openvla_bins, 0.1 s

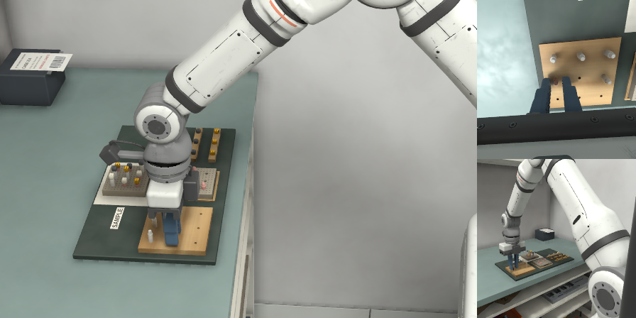R -104 116 1166, 1 81 59, 8 -59 81, 17. Base. Camera 815, -2 -81 -58

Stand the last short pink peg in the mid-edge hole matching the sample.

128 129 129 128 128 128 38 128 128 128
